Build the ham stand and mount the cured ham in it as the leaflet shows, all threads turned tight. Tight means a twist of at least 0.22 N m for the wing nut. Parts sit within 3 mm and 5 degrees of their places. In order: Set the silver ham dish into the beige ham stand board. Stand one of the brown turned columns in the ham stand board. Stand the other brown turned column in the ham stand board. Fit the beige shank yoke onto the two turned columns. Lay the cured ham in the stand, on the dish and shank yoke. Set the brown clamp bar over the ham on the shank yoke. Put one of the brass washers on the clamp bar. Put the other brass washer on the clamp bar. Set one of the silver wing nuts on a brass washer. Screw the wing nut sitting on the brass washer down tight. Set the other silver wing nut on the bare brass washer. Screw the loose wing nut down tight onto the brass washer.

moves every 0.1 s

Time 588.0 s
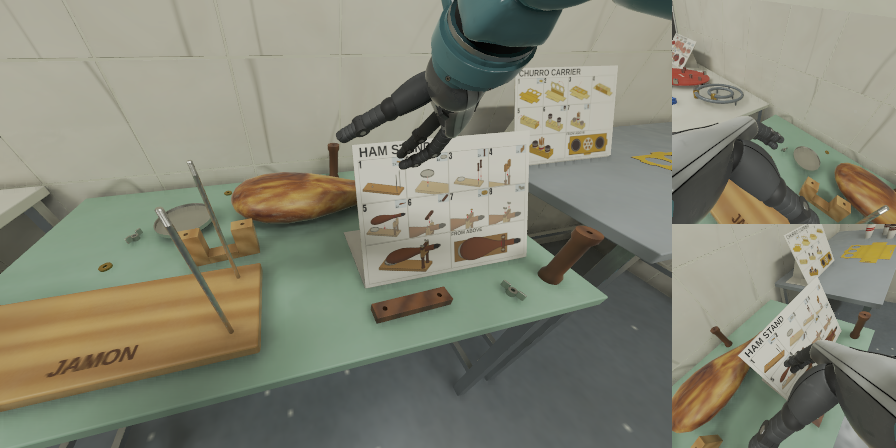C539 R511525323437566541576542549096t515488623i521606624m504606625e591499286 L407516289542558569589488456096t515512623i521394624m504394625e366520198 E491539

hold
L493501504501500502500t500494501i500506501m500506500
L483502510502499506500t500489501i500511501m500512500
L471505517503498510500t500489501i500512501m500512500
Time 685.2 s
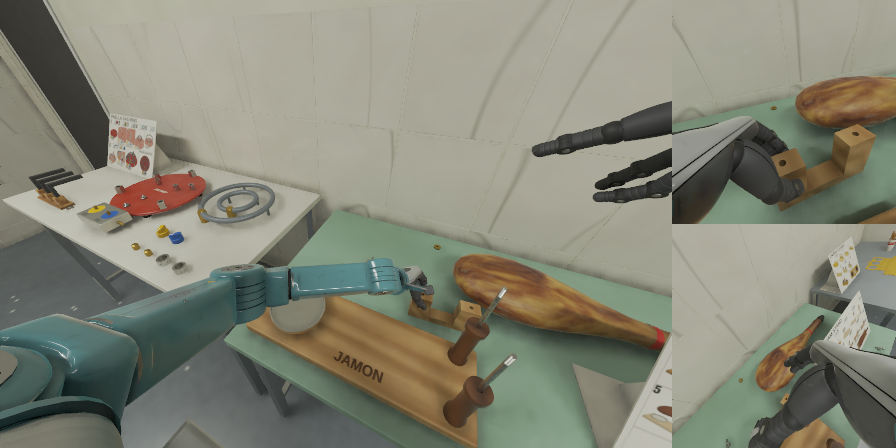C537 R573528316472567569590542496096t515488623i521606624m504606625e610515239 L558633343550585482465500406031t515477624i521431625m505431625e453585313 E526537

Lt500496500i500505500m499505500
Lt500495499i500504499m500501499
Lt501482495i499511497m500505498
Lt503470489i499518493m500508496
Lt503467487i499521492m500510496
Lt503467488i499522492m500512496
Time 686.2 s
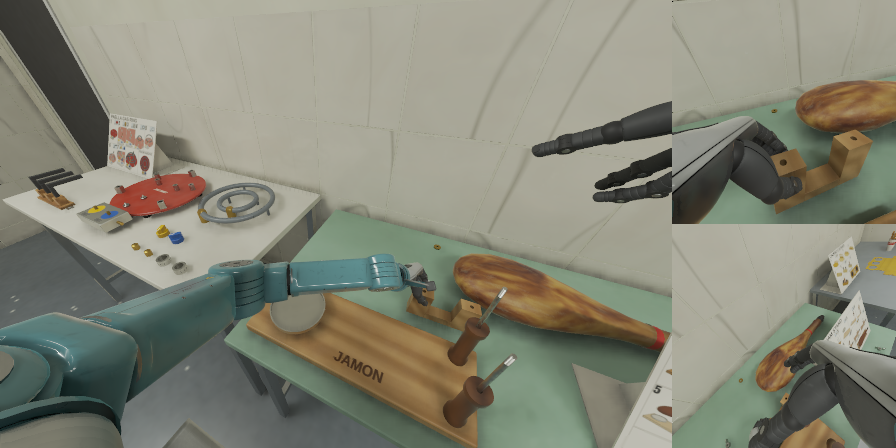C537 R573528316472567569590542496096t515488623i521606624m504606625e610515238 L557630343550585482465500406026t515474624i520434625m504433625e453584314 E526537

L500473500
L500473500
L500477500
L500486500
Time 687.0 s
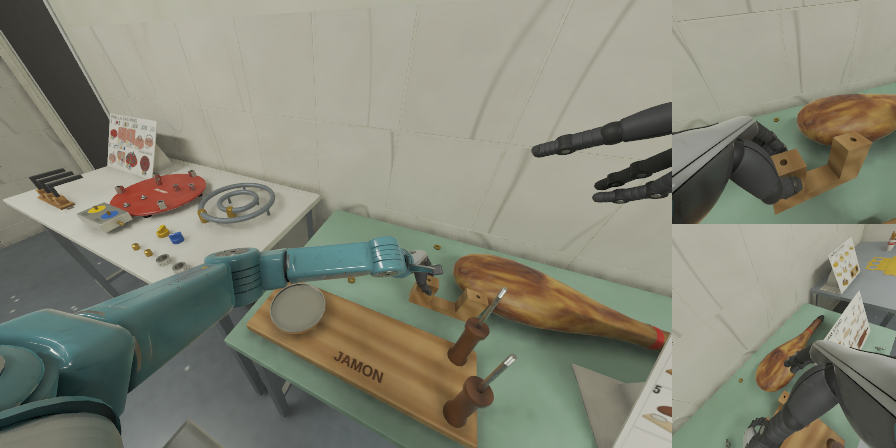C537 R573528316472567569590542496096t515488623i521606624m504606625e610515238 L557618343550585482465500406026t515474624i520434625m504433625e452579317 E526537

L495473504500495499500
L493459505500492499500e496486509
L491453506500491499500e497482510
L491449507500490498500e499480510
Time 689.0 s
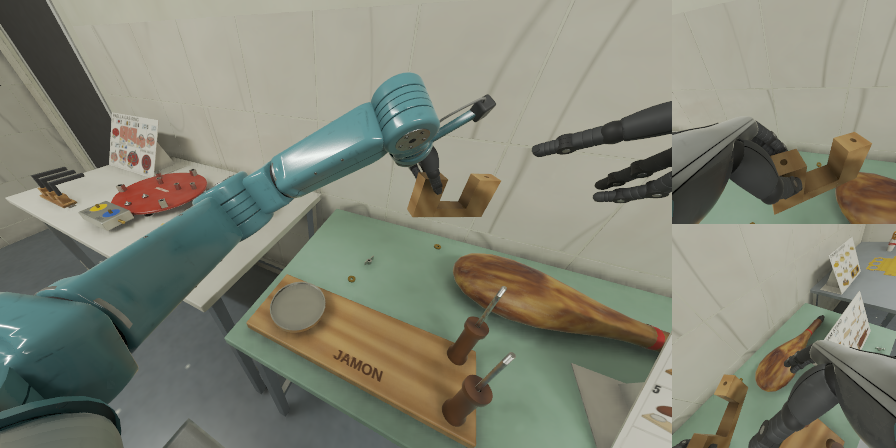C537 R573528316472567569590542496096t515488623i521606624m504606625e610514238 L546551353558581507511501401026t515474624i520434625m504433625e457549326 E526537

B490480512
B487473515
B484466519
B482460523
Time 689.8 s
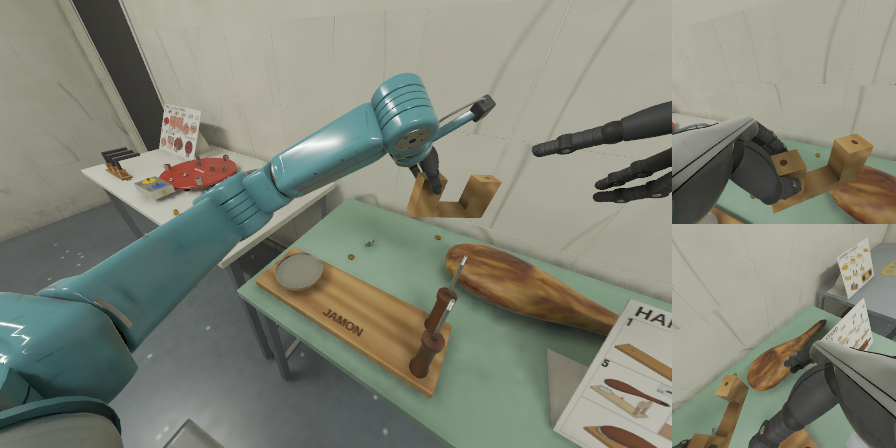C537 R573528316472567569590542496096t515488623i521606624m504606625e608514240 L546551353558581507511501401026t513474624i520434625m504433625e456549330 E526537

B473440535
B472438536
B472436537
B472436537
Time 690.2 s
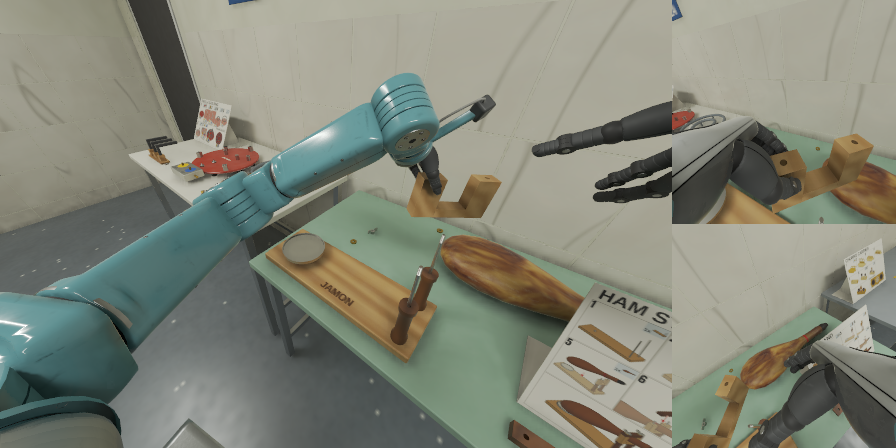C537 R573528316472567569590542496096t515488623i521606624m504606625e608514240 L546551353558581507511501401026t513474624i520434625m504433625e456549330 E526537

B472436537
B472438536
B473440535
B474442534
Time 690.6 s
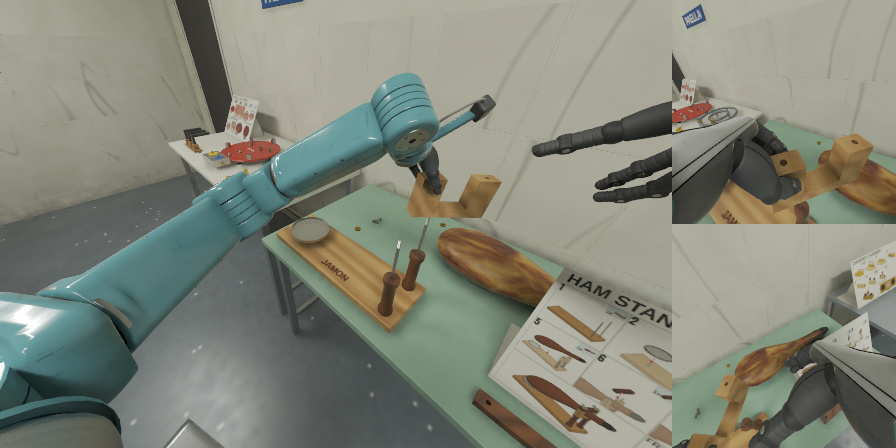C537 R573528316472567569590542496096t515488623i521606624m504606625e608515240 L546551353558581507511501401026t513474624i520434625m504433625e456549330 E526537

B475445532
B477450529
Lt505468488 B479455527
B482460524
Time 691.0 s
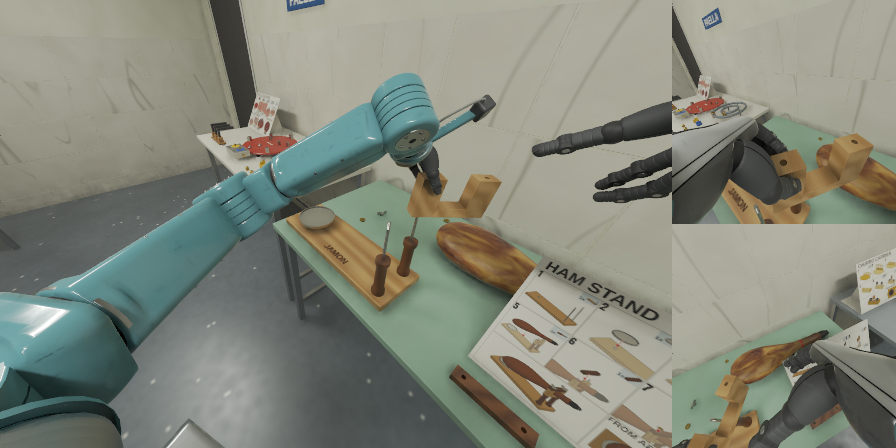C537 R573528316472567569590542496096t515488623i521606624m504606625e609514239 L546551353558581507511501401026t514474624i520434625m504433625e456549329 E526537

B484465520
B487471516
B489478513
B493485509
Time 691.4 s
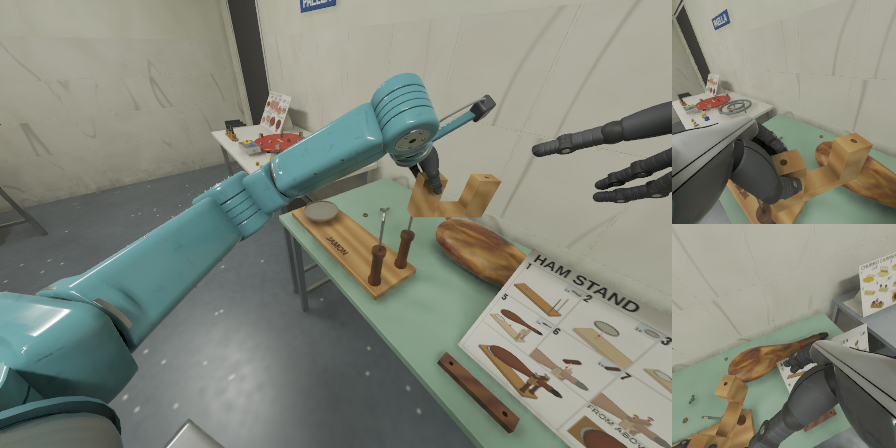C537 R573528316472566569590543496096t515488623i521606624m504606625e609514239 L546551353557581507511501401026t514474624i520434625m504433625e456549328 E526537

B496492505
hold
hold
hold
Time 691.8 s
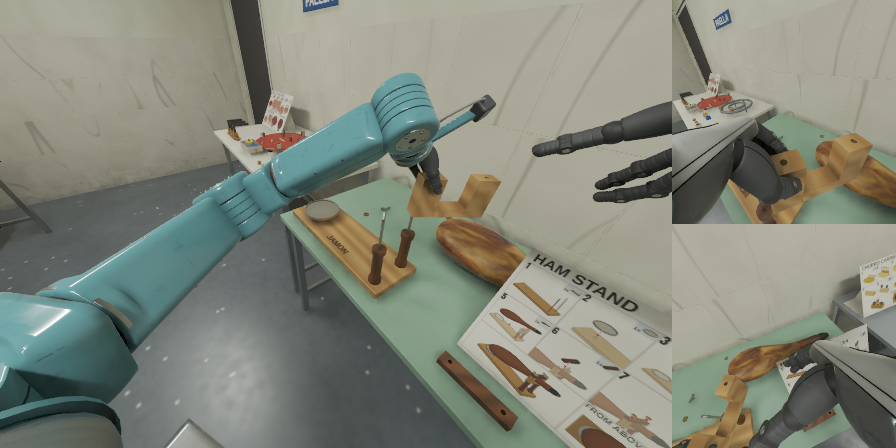C537 R573528316472567569590542496096t515488623i521606624m504606625e610514238 L546551353558581507511501401026t514474624i520434625m504433625e457549326 E526537

hold
hold
L492501506500493499500
L483503513501487498500
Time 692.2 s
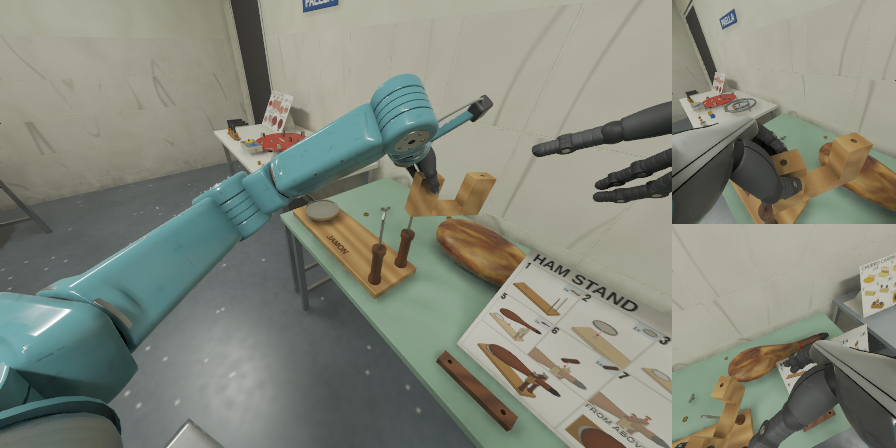C537 R573528316472567569590542496096t515488623i521606624m504606625e610514239 L544551355558581511517501401026t514474624i520434625m504433625e456549327 E526537

L480504517501484498500
L481505517500483498500
L481505517500483498500
L481505516501484498500
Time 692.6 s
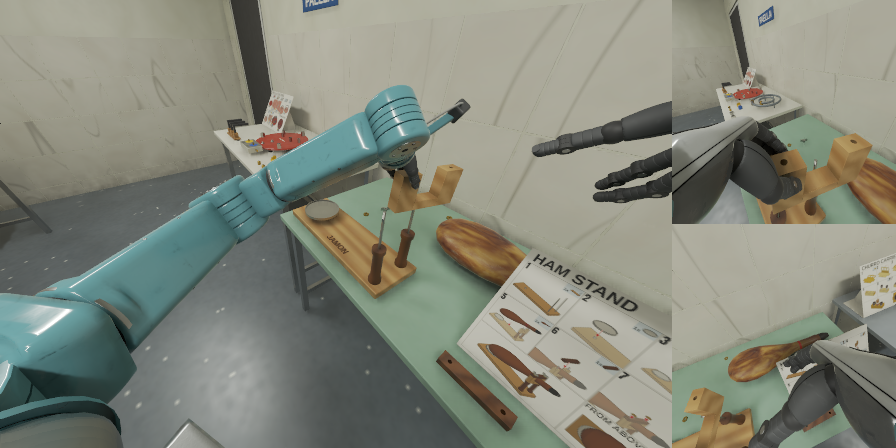C537 R573528316472567569590542496096t515488623i521606624m504606625e610514238 L535553363556579525540501408026t514474624i520434625m504433625e454550327 E526537

L483504514501486498500
L486504512501488498500
L490502508501491498500
L494501505500494499500
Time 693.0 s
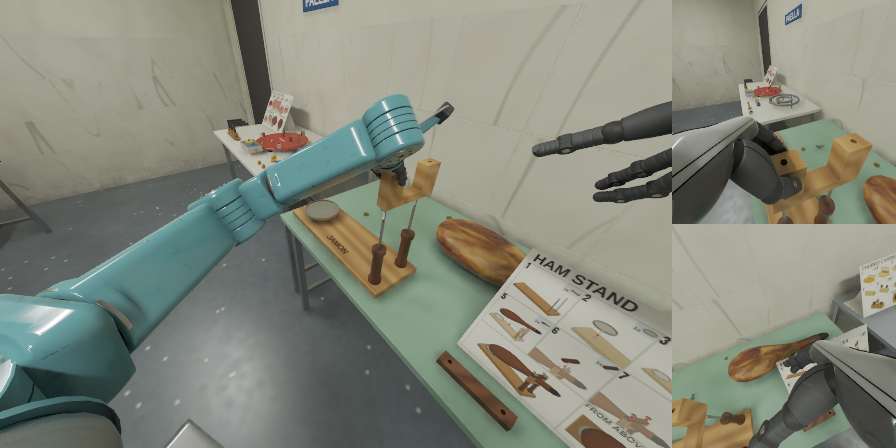C537 R573528316472567569590542496096t515488623i521606624m504606625e610514238 L530555368553578534554501416026t514474624i520434625m504433625e454552327 E526537

L497500503500497500500
L498500502
L499500500e498497501
hold
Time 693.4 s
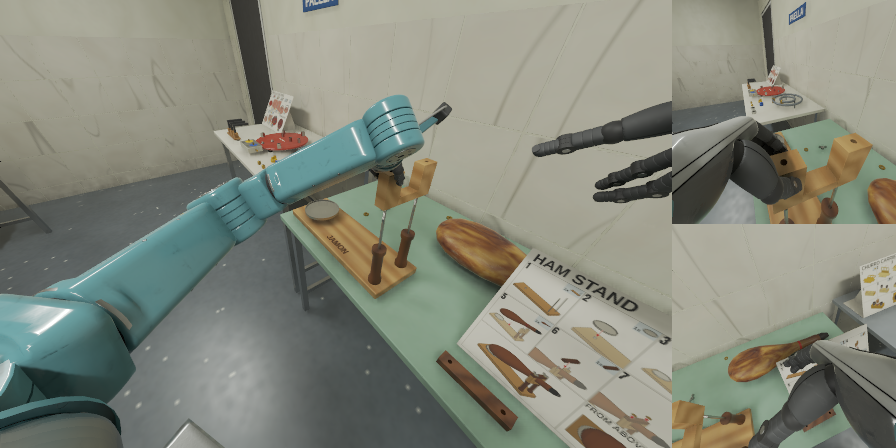C537 R573528316472567569590542496096t515488623i521606624m504606625e610514238 L529555368552578535555501417026t514474624i520434625m504433625e453551327 E526537

hold
hold
hold
L500502500501499499500
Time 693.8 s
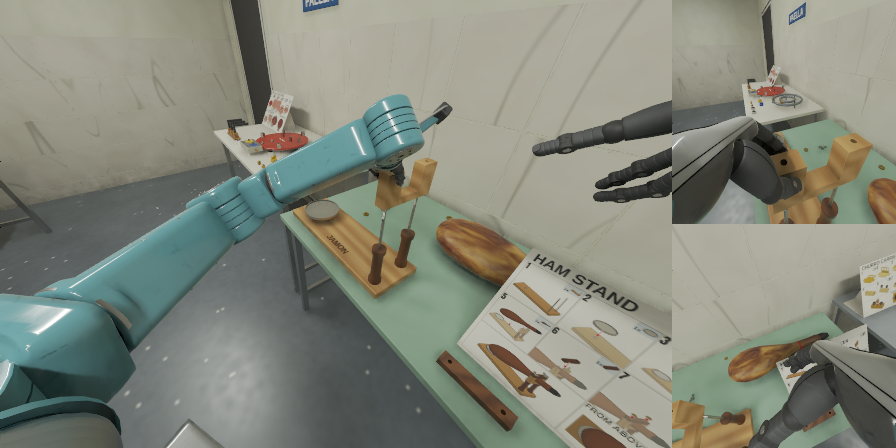C537 R573528316472567569590542496096t515488623i521606624m504606625e610514238 L529555368552578535555501417026t514474624i520434625m504433625e453551327 E526537

L499504500501499498500
L499505500500499498500
L499505500500499498500
L500506500
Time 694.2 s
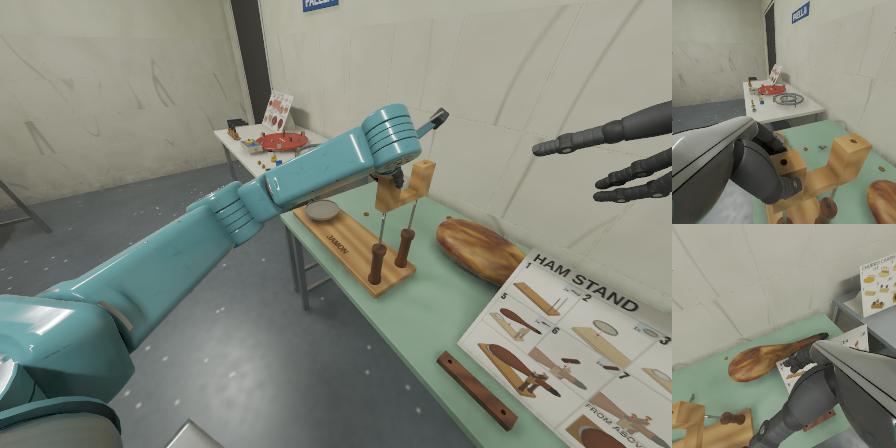C537 R573528316472567569590542496096t515488623i521606624m504606625e610514238 L529557368553576536557500418026t514474624i520434625m504433625e453553327 E526537

L500506500501499499500
L499504500
L499503500
L500504500
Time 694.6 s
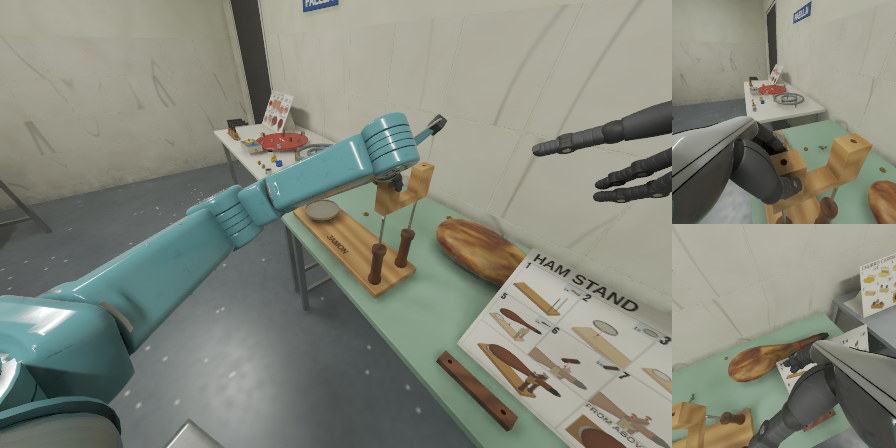C537 R573528316472567569590542496096t515488623i521606624m504606625e610514238 L529559369554576537557500418026t514474624i520434625m504433625e452554326 E526537

L500505500
L500505500
L500505500
L500505499
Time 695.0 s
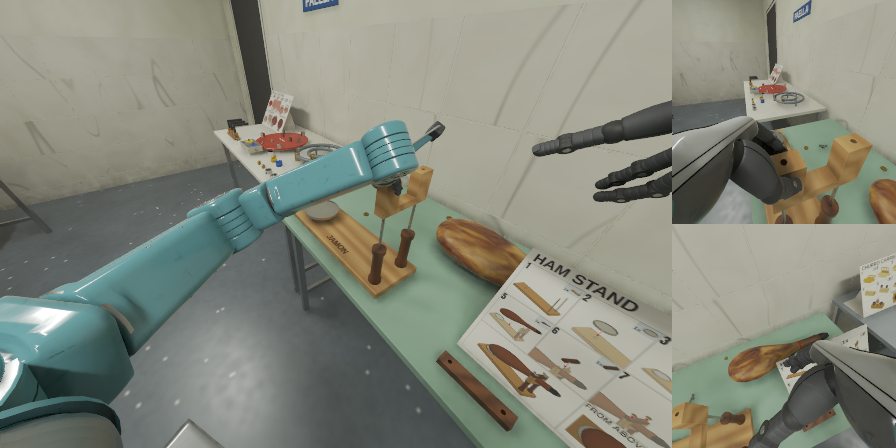C537 R573528316472567569590542496096t515488623i521606624m504606625e610514238 L529562369553576537557500418026t514474624i520434625m504433625e452556326 E526537

L500505499
L500505500
L500505500
L500506500
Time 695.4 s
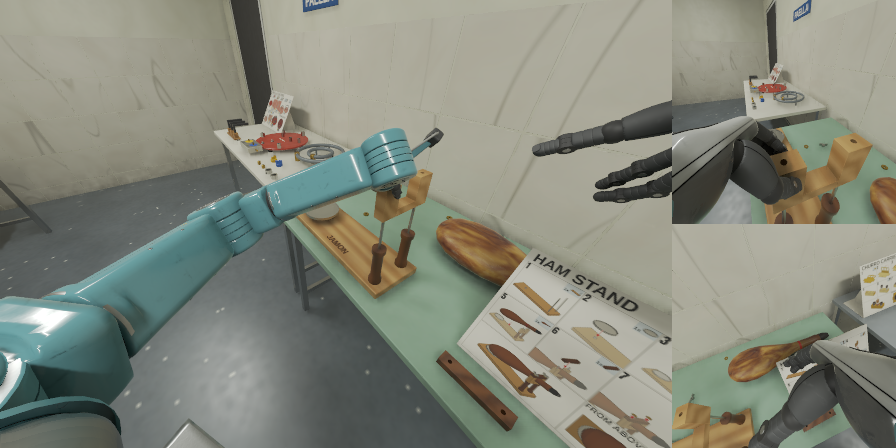C537 R573528316472567569590542496096t515488623i521606624m504606625e610514238 L529564368553576537557500418026t514474624i520434625m504433625e451557326 E526537

L500506500
L499505500
L499505499t503468487m501511496
L500499500
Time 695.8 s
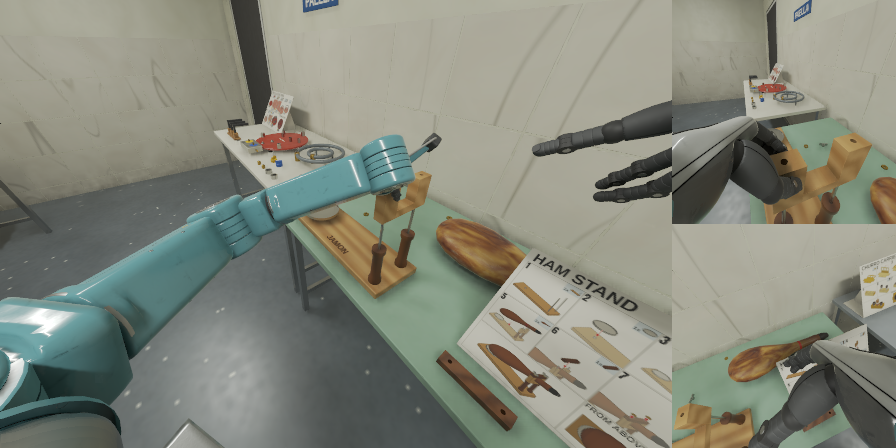C537 R573528316472567569590542496096t515488623i521606624m504606625e610514239 L529565369554575538557500418026t515474624i520434625m504433625e451558326 E526537

hold
hold
hold
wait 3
L500500500
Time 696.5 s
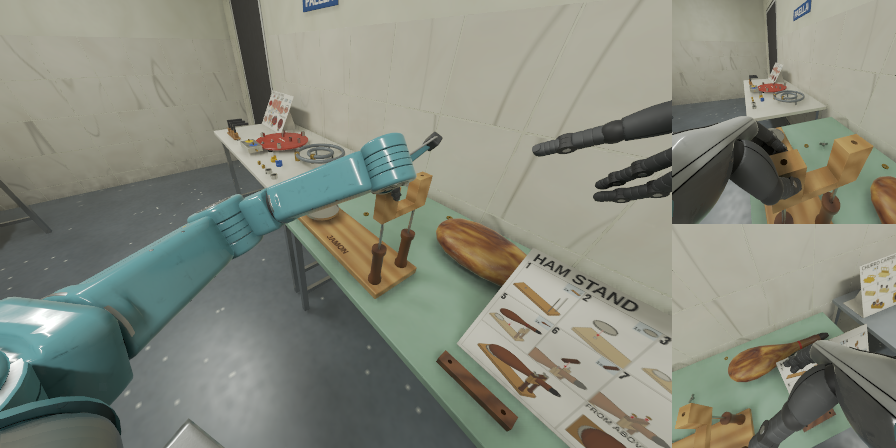C537 R573528316472567569590542496096t515488623i521606624m504606625e610514238 L529565369553576537557500418026t514474624i520434625m504433625e451558326 E526537

L501501500
L501502499
hold
L499501498
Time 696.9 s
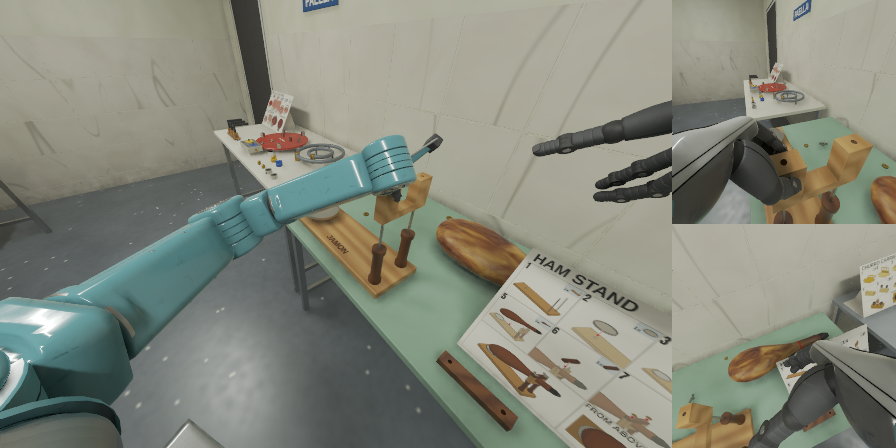C537 R573528316472567569590542496096t515488623i521606624m504606625e610514238 L530566368553576537557500418026t514474624i520434625m504433625e451559326 E526537

L498501498
L498502499
L498502501
hold
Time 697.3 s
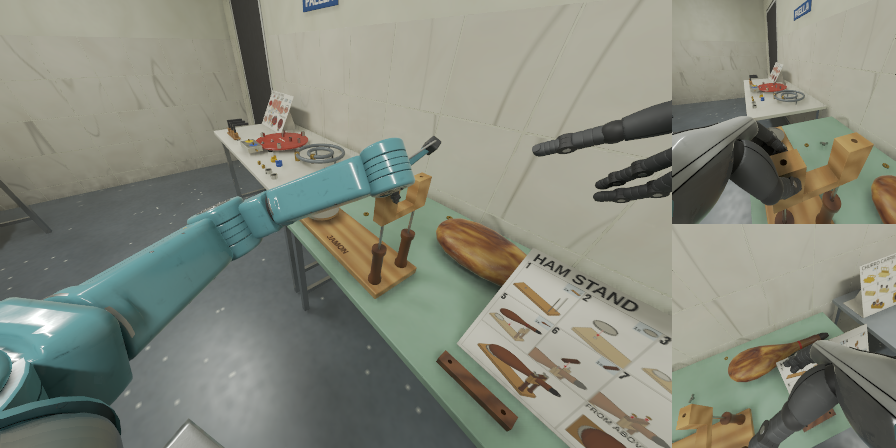C537 R573528316472567569590542496096t515488623i521606624m504606625e610514238 L529567368553576537557500418026t514474624i520434625m504433625e451559326 E526537

L499501502
L500501502
L501501501
L502501500
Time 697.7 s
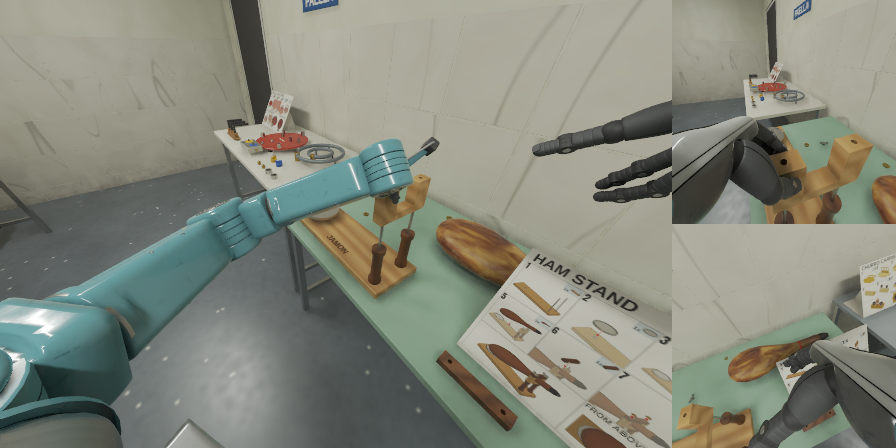C537 R573528316472567569590542496096t515488623i521606624m504606625e610514239 L529567369554576537557500418026t514474624i520434625m504433625e451560326 E526537

hold
L500500499
hold
L499500499
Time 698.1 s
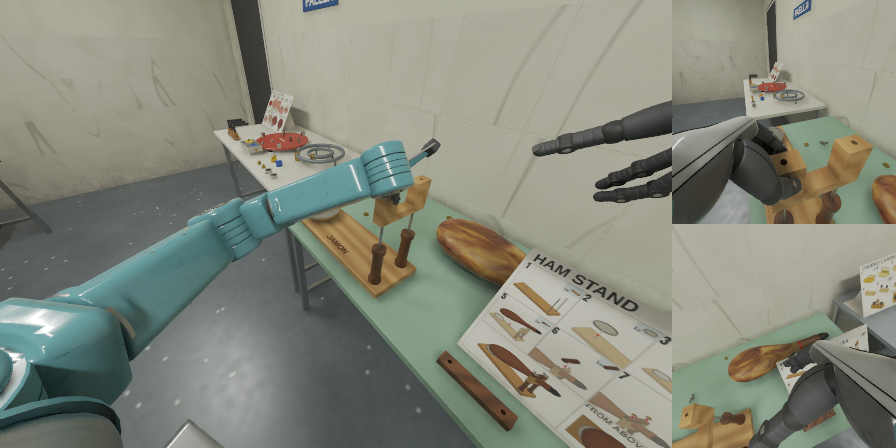C537 R573528316472567569590542496096t515488623i521606624m504606625e610514238 L529568369553576537557500418026t514474624i520434625m504433625e451560325 E526537

hold
hold
L500501500
L500509499
L500519499
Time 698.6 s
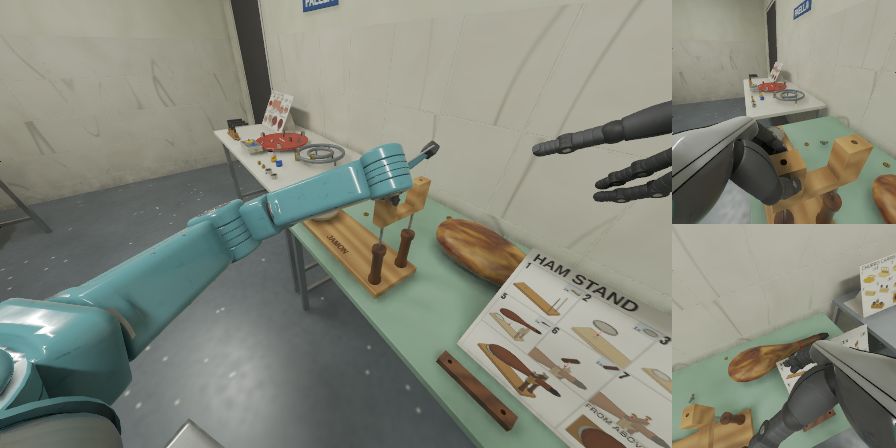C537 R573528316472567569590542496096t515488623i521606624m504606625e610514238 L529569369553576537557500418026t514474624i520434625m504433625e450561325 E526537

L500525500
L500526500
L500526500
L499525499e495510497
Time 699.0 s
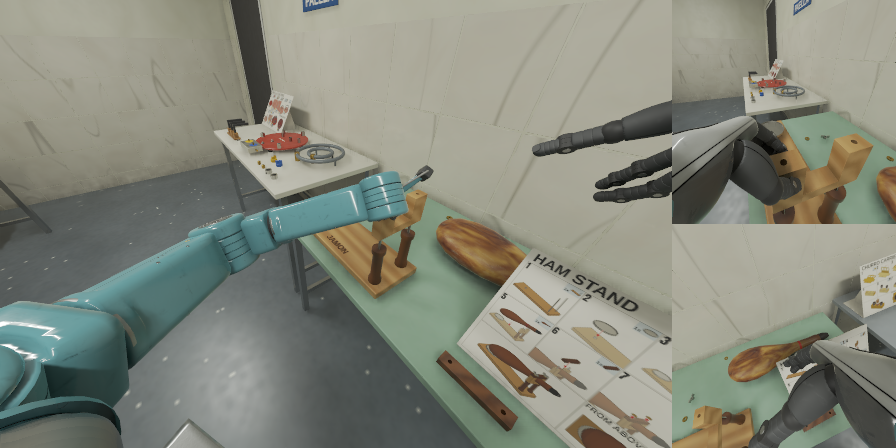C537 R573528316472567569590542496096t515488623i521606624m504606625e610514238 L529580369553576537557500418026t514474624i520434625m504433625e449567323 E526537

L499523499
L499520500
L500516500
L500512500t505468488i501522492
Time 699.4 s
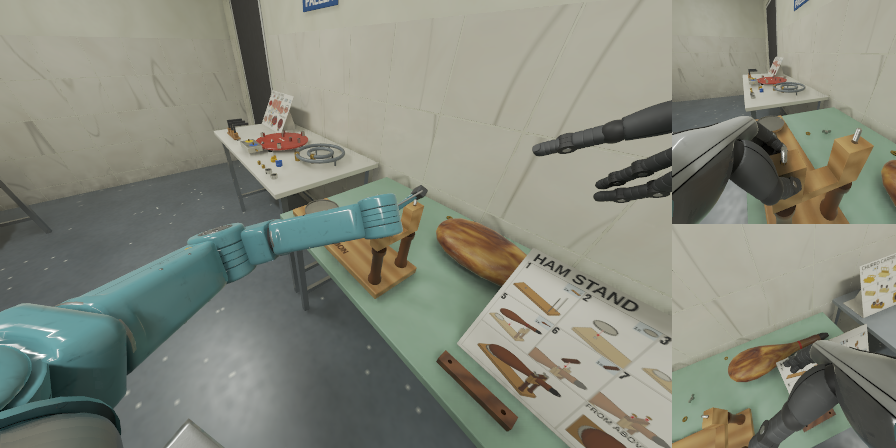C537 R573528316472567569590542496096t515488623i521606624m504606625e610514238 L529589369553576537557500418026t514474624i520434625m504433625e447570322 E526537

L500507499
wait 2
Lt502475492i498516495m500508497
Lt501491498i499506498m500503499
Lt500501500i500499500m500499500
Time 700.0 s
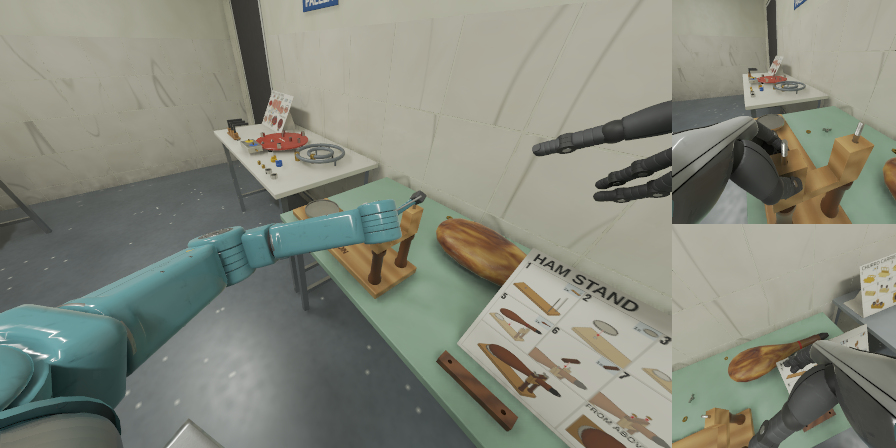C537 R573528316472567569590542496096t515488623i521606624m504606625e610514238 L529591368553576537557500418027t515475624i522434625m504433625e447571322 E526537

Lt500501500i501499500m500499500
L500500500t500501500i501498500m500498500
Lt500502500i500498500m500498500
Lt500505500i500495500m500494500
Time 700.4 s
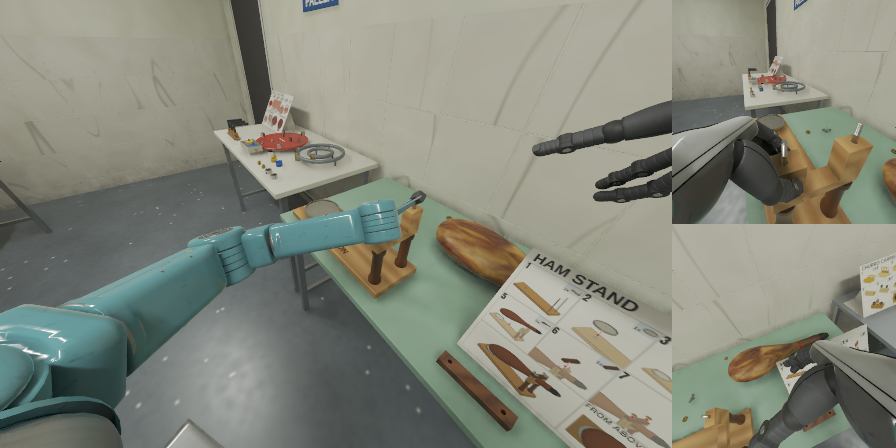C537 R573528316472567569590542496096t515488623i521606624m504606625e610514239 L529591368554576537557500418031t515477624i523431625m504431625e447571322 E526537

Lt501510500i499490500m500489500
Lt500508500m500492500
Lt500505500i499494500m500495500
Lt500501500
hold
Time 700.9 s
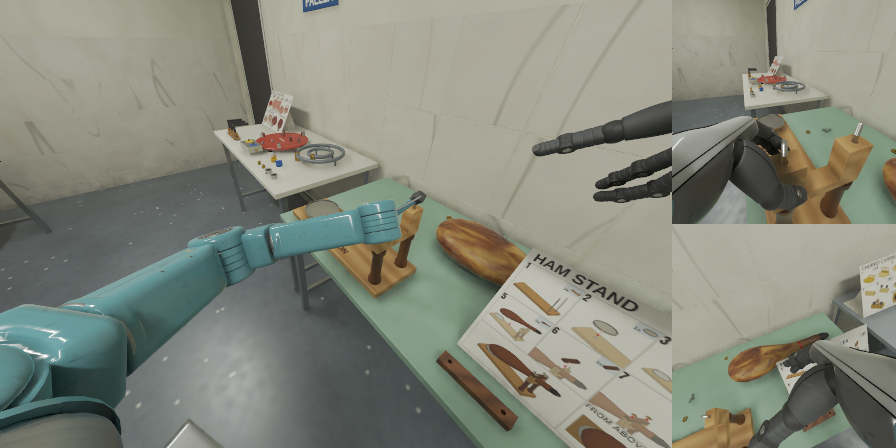C537 R573528316472567569590542496096t515488623i521606624m504606625e610514239 L529591368554576537557500418050t515486624i522421625m504421625e447571322 E526537

L499498499
L494491496
L487482492
L482474487
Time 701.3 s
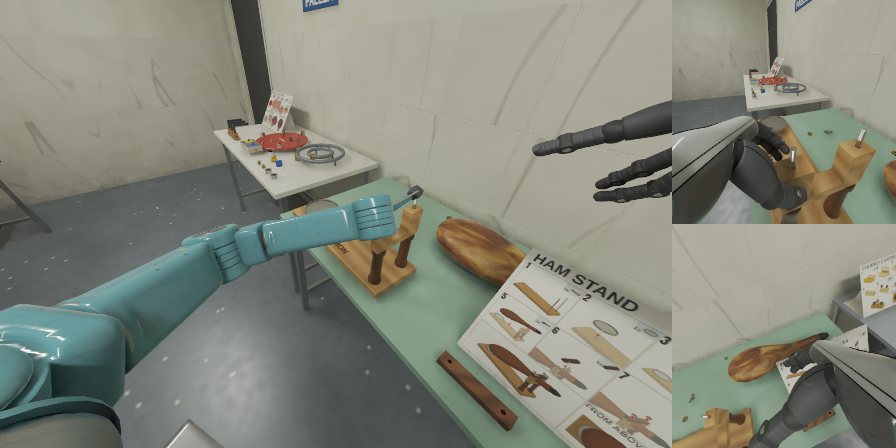C537 R573528316472567569590542496096t515488623i521606624m504606625e610514238 L525586366554576537557500418050t515486624i521421625m504421625e445570322 E526537

L479470486e484487505
L481472487
L484477489
L491487493
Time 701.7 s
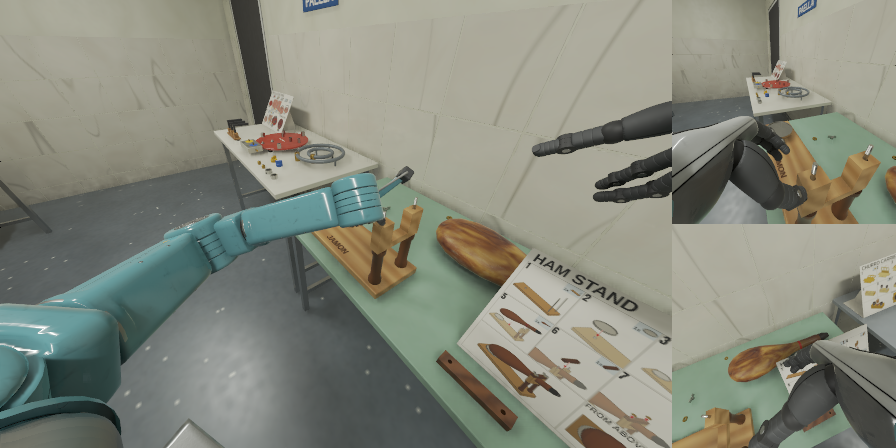C537 R573528316472567569590542496096t515488623i521606624m504606625e610514239 L518575361554575538557500418050t515486624i521421625m504421625e439566324 E526537

hold
hold
L500500500
hold
R504504496499499499500t500505501i500495501m500494500e503497493 L494497502501502502500
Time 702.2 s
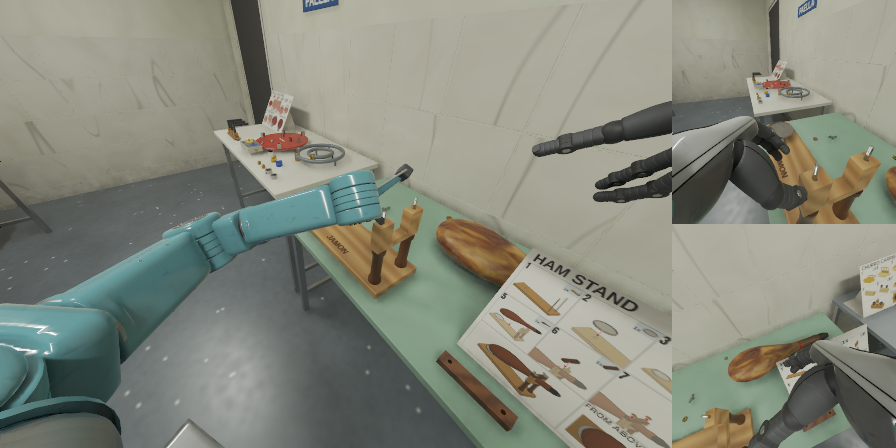C537 R573528316472567569591542496096t515488623i521605624m504606625e610514238 L518575361554576537557500418050t515486624i521421625m504421625e439566324 E526537

R512511490498499499500t500511501i500489501m500489500e510498482 L484494507504505504500
R520518483496498498500t500508501i500493501m500488500 L474490510507507507500
R526525477495497497500t500506500i500495500m500495500 L467487512509509509500
R531529473494496496500t500501500i500499500 L464485514509510510500e455484494
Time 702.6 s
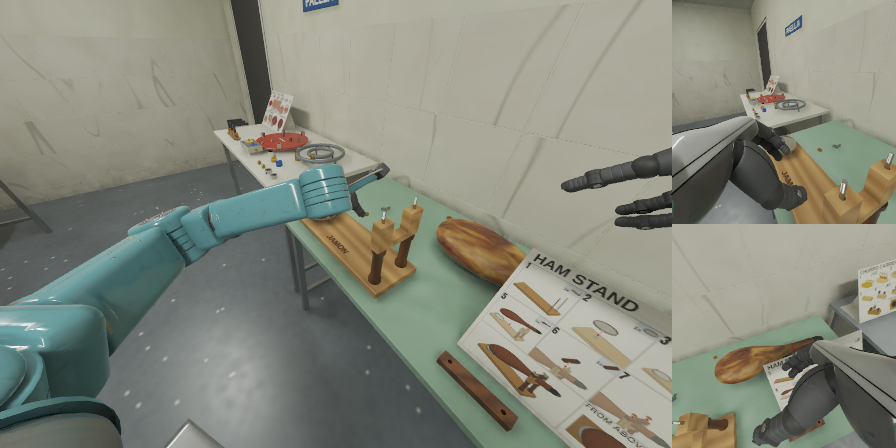C537 R582537308472571564592539497082t515498624i521596626m504595625e616517230 L506570365550577540547515413050t515486624i521421625m504421625e427563324 E526537

R533530472494496496500t500509501i500494501m500498500 L462485514510511510500e453483490
R532530472493496496500t500502500i500499500m500498500 L462485514510511510500e454483487
R532531472493496496500t500506500i500497500 L462486514510510510500
R532530472493497496500t500512500i500493500m500496500 L462485514510510510500
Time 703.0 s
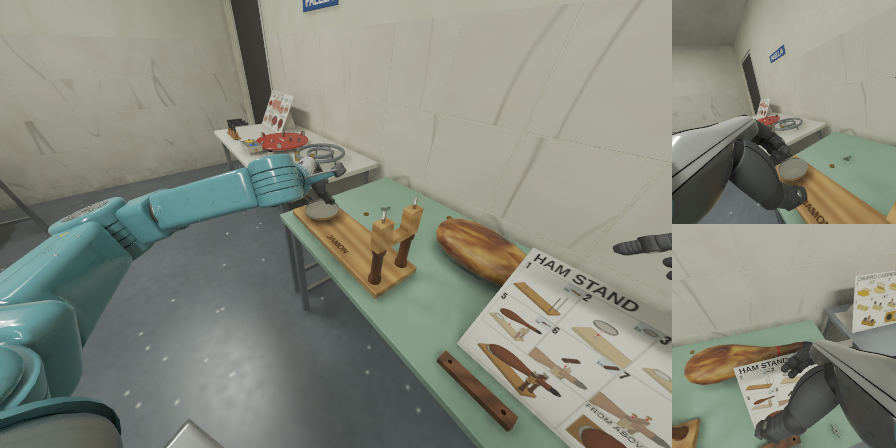C537 R596550296473579556594533499074t515503625i521592626m504593625e623525214 L490564371544578544530534411050t515486624i521421625m504421625e408556318 E526537

R532531472494497496500t500498500i500500499m500499500 L462485513510511510500
R532530472494496496500m500501500 L462485514510511510500
R532530473494496496500m500502500 L462486514509510510500
R529527476494497496500i500502500 L465487513509509509500
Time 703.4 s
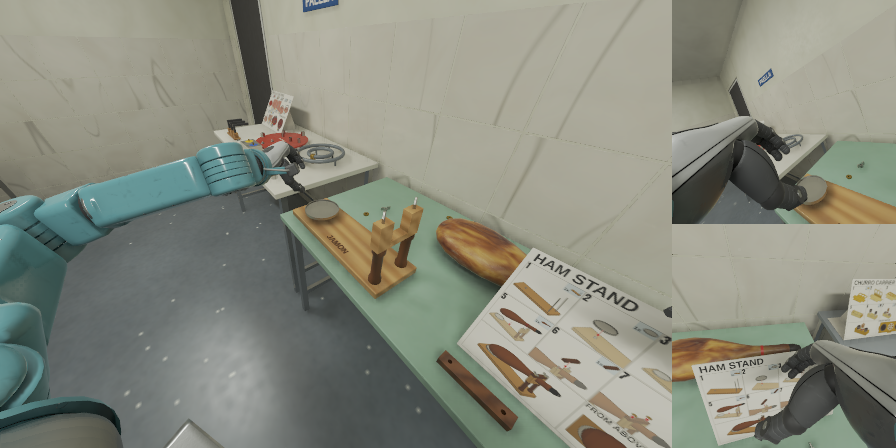C537 R609563284475584547596528502077t515501625i521593625m504593625e626533198 L474558377540578548510549413050t515486624i521421625m504421625e391549308 E526537

R524523480495497497500 L469488512508509507500
R516515486496498498500 L478492508506506505500
R507507493 L489496504
hold
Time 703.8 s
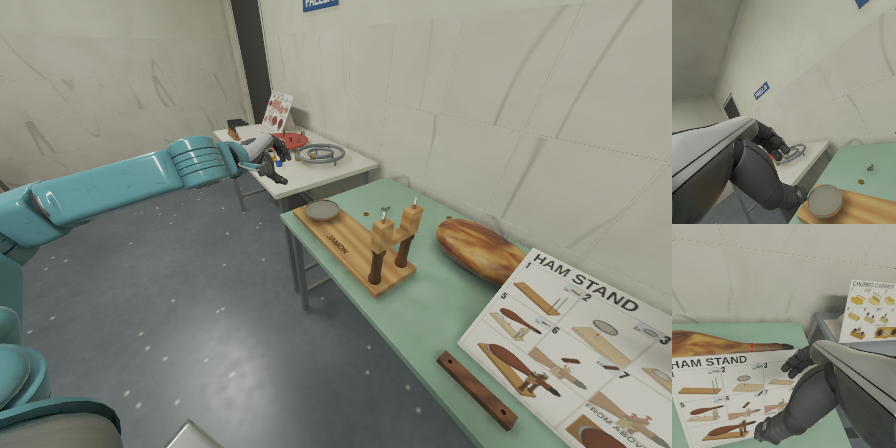C537 R615568279476587543597526503078t515501625i521593625m504593625e625536190 L466555380538577551501555417050t515486624i521421625m504421625e384545301 E526537

hold
L501500500
hold
hold
B501497504
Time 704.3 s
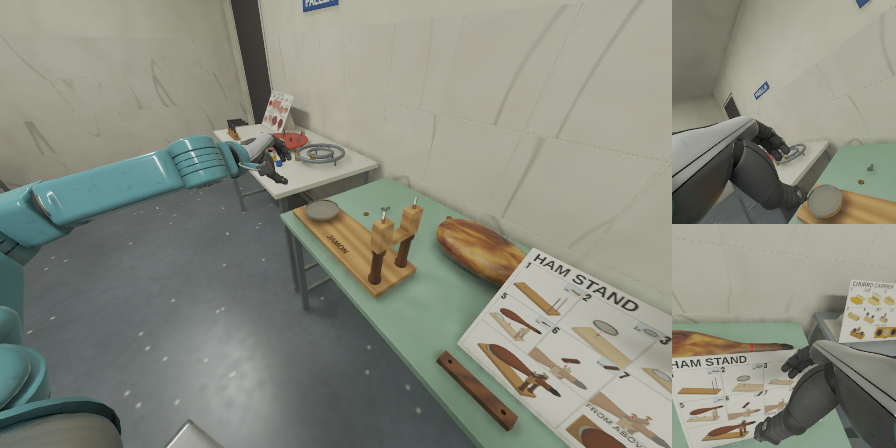C537 R615568279476587543597526502078t515501625i521593625m504593625e625536190 L466555380539577551501555417050t515486624i521421625m504421625e384545301 E526537

B503488514
B506476529
B509464543
B512454554
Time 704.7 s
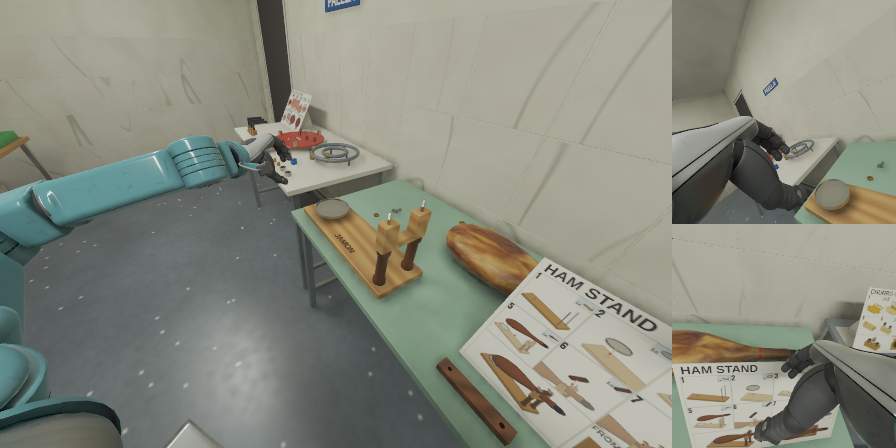C537 R615568279476587543597526502078t515501625i521593625m504593625e622536188 L466555380539577551501555417050t515486624i521421625m504421625e384545304 E526537

B515446563
B516442569
B517442570
B516444568
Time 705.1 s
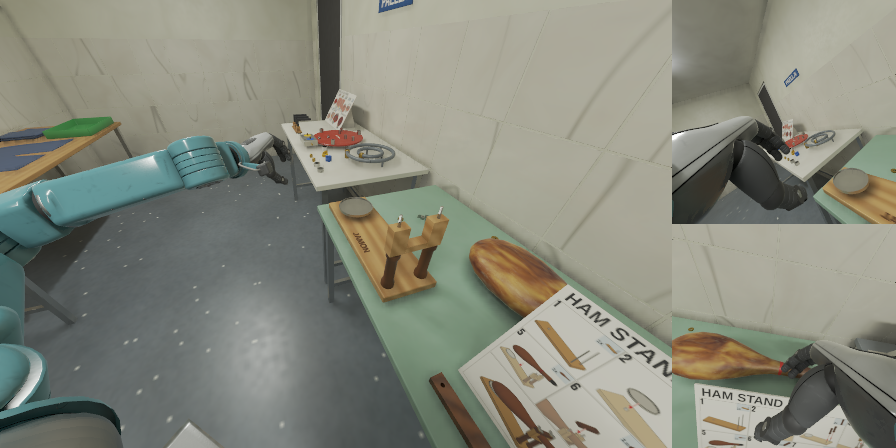C537 R615568279476587543597526502078t515501625i521593625m504593625e621536188 L466555380539577551501555417050t515486624i521421625m504421625e383545305 E526537

B515448563
B513455554
B510465542
B506477529
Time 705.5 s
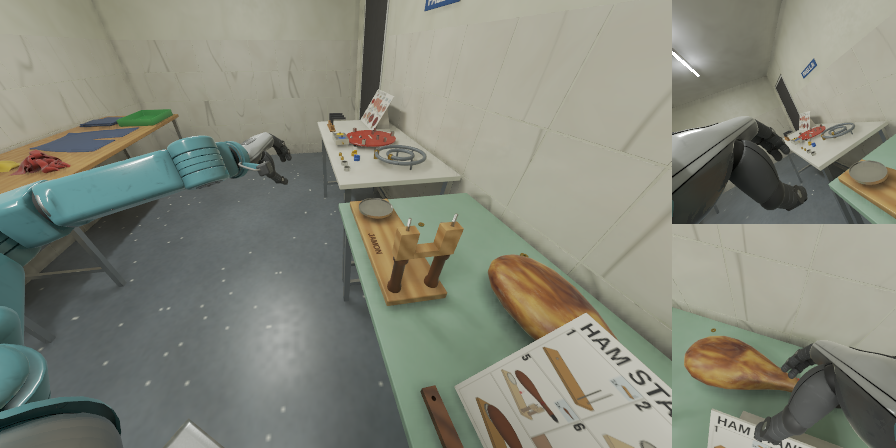C537 R615568279476587543597526502078t515501625i521593625m504593625e625536190 L466555380538577551501555417050t515486624i521421625m504421625e383545301 E526537

B502489514
hold
hold
hold
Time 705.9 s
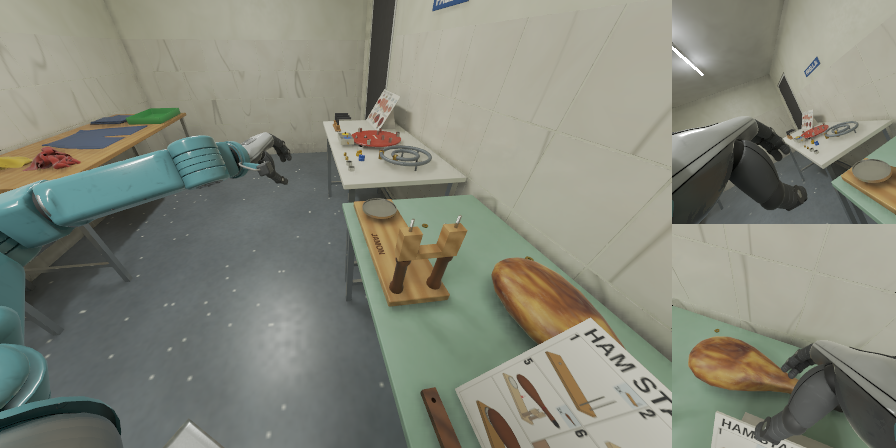C537 R615568279476587543597526502078t515501625i521593625m504593625e626536190 L466555380539577551501555417050t515486624i521421625m504421625e384545301 E526537

hold
hold
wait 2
E496500
E478500
